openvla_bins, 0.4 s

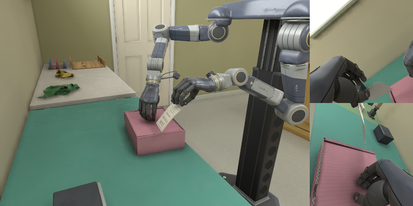R -7 62 953, 1 94 35, -22 34 -91, 16, tips 15 31 124, 21 62 125, 4 62 125, -12 63 122, -28 65 110. L 83 -4 793, -63 77 9, 72 54 43, 17, tips 15 -30 125, 21 -62 125, 4 -62 125, -12 -63 122, -28 -64 110. Base. Camera 485, 0 -94 -35

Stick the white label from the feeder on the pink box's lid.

127 111 122 128 128 128 122 128 112 128 128 141 128 127 139 128 128 141 128 128 138 128 128 128 128 128 128 128 121 128 143 127 128 115 128 128 115 128 128 117 128 127 116 128 128 128 128
